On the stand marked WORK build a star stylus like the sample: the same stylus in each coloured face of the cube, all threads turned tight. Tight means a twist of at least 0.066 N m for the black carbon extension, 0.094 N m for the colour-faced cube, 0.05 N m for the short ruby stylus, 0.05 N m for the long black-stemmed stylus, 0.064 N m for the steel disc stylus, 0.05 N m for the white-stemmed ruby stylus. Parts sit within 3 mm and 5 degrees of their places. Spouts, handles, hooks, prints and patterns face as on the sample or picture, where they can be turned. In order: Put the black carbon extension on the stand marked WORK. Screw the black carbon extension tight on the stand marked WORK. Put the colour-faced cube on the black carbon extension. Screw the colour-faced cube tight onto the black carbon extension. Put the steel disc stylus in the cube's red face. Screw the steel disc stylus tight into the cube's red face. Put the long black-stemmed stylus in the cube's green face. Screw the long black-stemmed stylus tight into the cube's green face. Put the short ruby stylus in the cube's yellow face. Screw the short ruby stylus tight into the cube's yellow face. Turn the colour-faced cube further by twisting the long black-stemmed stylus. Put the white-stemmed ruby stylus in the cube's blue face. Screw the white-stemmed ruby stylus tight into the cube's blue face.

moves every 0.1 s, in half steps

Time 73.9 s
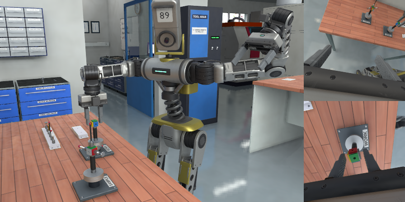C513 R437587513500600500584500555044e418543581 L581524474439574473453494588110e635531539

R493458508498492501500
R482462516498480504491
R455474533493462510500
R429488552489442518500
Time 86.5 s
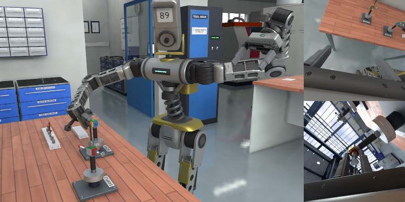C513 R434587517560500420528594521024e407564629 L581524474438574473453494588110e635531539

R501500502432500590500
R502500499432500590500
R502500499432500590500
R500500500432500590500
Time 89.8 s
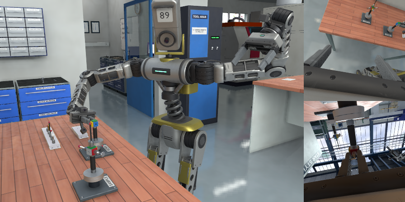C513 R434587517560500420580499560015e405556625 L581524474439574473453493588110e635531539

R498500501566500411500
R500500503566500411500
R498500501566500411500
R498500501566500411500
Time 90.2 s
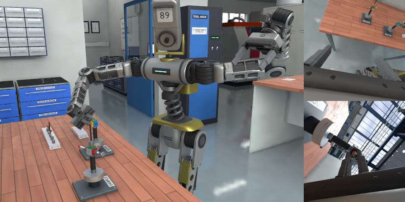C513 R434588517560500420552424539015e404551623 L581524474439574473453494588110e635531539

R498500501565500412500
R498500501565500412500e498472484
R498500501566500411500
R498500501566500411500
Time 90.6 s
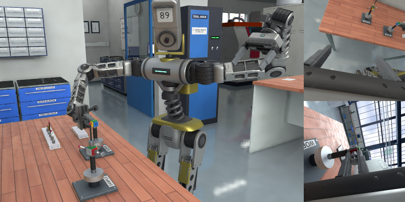C513 R434588517560500420490401492015e404546619 L581524474439574473453494588110e635531539

R498500501561500415500
R498500501548500434500
R498500501532500456510
R498500501516502478509
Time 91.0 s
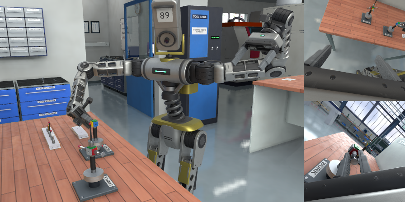C513 R434588517560500420450422463025e404543617 L581524474438574473453494588110e635531539

hold
R501500502500500500500
hold
hold
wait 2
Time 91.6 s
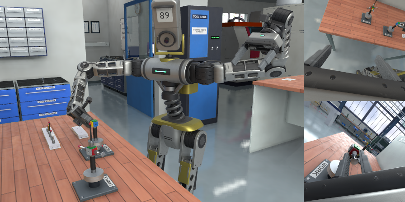C513 R434588517560500420449423462024e404543617 L581524474439574473453494588110e635531539

R500500500473500537500e500506503
R500500500443500574500
R502500499434500586500
R500500500435500588500
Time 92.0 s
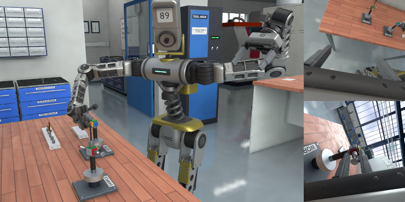C513 R434588517560499420498400499024e404546619 L581524474439574473453494588110e635531539

R500500500435500590500e501516514
R500500500435500590500
R502500499434500589500
R500500500435500588500
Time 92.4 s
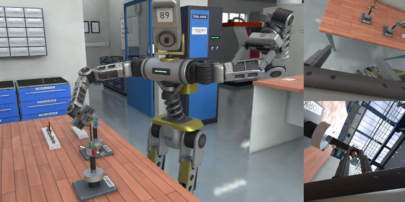C513 R434588517560500420559432544024e404551623 L581524474439574473453493588110e635531539

R500500500435500588500
R500500500434500589500e503520508
R500500500434500589500
R500500500435500588500
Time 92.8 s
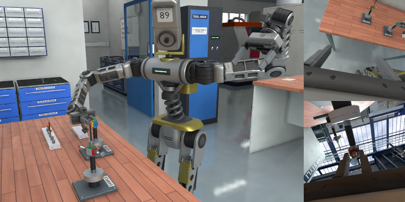C513 R434587517560500420580510560024e405555625 L581524474439574473453493588110e635531539

R500500500435500588500
R500500500434500589500
R500500500434500589500
R500500500435500588500e506520508
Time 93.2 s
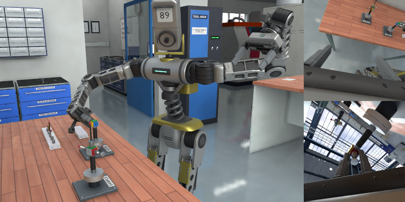C513 R434587517560500420547581535024e407561628 L581524474439574473453494588110e635531539

R500500500435500588500
R502500499434500589500
R502500499433500587500
R500500500434500586500e509522506
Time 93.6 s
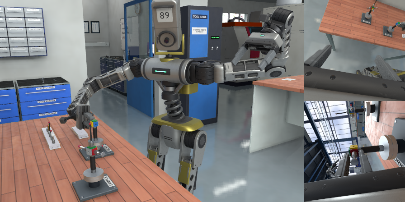C513 R434588517560500420483598487024e408567629 L581524474439574473453494588110e635531539

R500500500435500588500
R500500500434500589500
R500500500434500589500
R500500500435500588500
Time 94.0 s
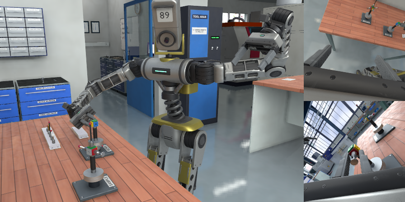C513 R434587517560500420430549448024e411572630 L581524474439574473453494588110e635531539

R503500500435500588500e510522503
R502500499437500584500
R500500500450500564500
R500500500468500541487
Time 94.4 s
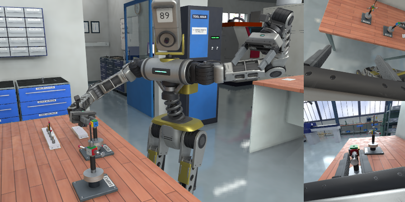C513 R434588517560500420421482441024e413577631 L581524474438574473453494588110e635531539

R500500500484500522500
hold
hold
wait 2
R500500500527500463500
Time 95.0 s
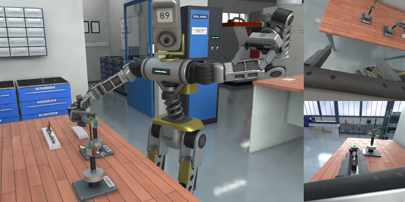C513 R434588517560500420422475442015e414578631 L581524474439574473453494588110e635531539

R500500500556500424500
R500500500565500412500e483468497
R500500500566500414500
R500500500567500413500
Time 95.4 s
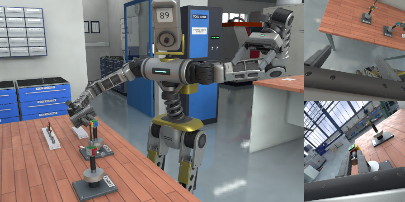C513 R434587517560500420430549448015e411572631 L581524474439574473453494588110e635531539

R500500500566500411500
R500500500566500411500
R500500500566500411500
R500500500566500411500
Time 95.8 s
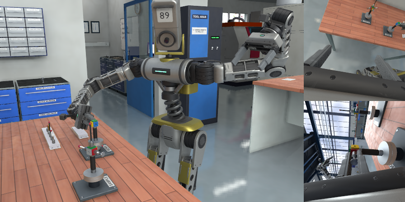C513 R434587517560499420484598487015e409567630 L581524474439574473453494588110e635531539

R500500500565500412500e488470491
R500500500565498412500
R500500500567498413500
R500500500567500413500
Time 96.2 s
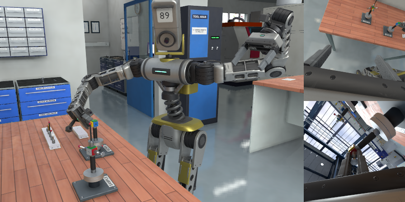C513 R434587517560500420548580536015e406561628 L581524474439574473453494588110e635531539

R500500500566500411500
R500500500565500412500
R500500500565500412500
R500500500566500411500e494470485
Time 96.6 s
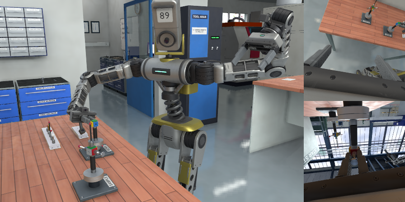C513 R434587516560500420580509559015e405557626 L581524474439574473453494588110e635531539

R500500500566498411500
R500500500565498412500
R500500500565500412500
R501500502566500411500
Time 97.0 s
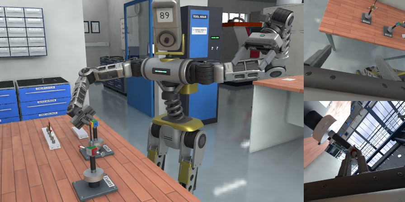C513 R434588516560500420558432544015e404551623 L581524474439574473453494588110e635531539

R500500503566500411500
R498500501566500411500e498474484
R498500501565500410500
R498500501565500412500
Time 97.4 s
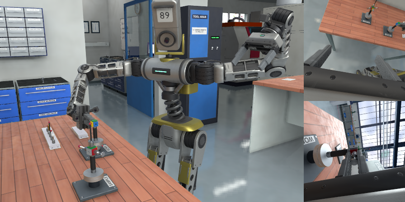C513 R434588516560500420497400498015e404546619 L581524474439574473453494588110e635531539

R498500501563500416500
R498500501548500434500e500480487
R498500501532500456510
R498500501516502478509
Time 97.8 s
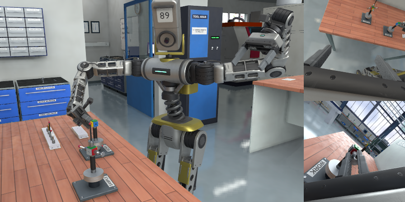C513 R434588516560500420451421463021e404542616 L581524474438574473453494588110e635531539

hold
R501500502500500500500
hold
hold
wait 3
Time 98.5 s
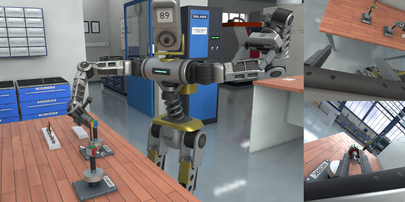C513 R434588517560500420449423462024e404542617 L581524474439574473453494588110e635531539

R500500500472500536500
R502500499443500574500
R500500500435500588500e500518513
R499500498435500588500
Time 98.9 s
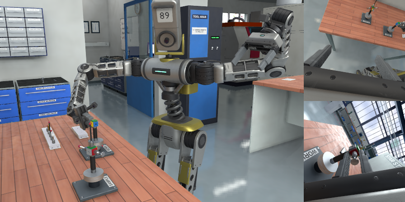C513 R434588517560500420489401492024e404545619 L581524474439574473453494588110e635531539

R500500500434500589500
R500500500434500589500
R500500500435500588500
R500500500435500588500
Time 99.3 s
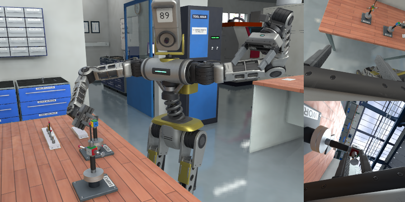C513 R434587517560499420552424540024e404551622 L581524474439574473453494588110e635531539

R500500500434500589500e503518510
R500500500434500589500
R500500500435502588500
R500500500435502588500
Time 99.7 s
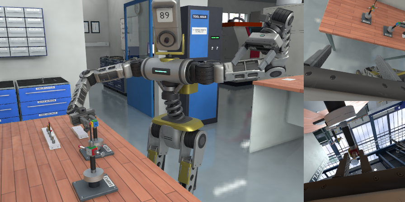C513 R434588516560500420580498560024e405556625 L581524474439574473453493588110e635531539

R500500500434500589500
R500500500434500589500
R500500500435500588500e505518506
R500500500435500588500
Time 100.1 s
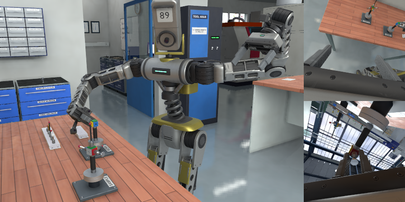C513 R434588517560500420554573541024e406561627 L581524474439574473453494588110e635531539

R502500499435500588500
R502500499435500588500
R500500500434500589500
R500500500434500589500
